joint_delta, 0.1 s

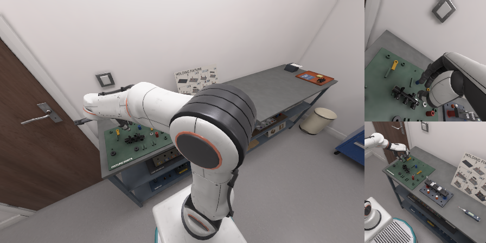R joints -29 1 113 -59 55 50, 584 165 150, 3 -15 -99, 97 -23 6, 18, tips 21 47 177, 34 87 178, 9 86 178, -14 57 94, -30 55 85. Torso joints 438. Base. Head -28 45. Camera 13 118 657, 63 -34 -70, -47 -88 0

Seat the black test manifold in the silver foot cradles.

R483497569410461649530t500482500i500517500m500518500r500500500l500500500 B500500500 E500500
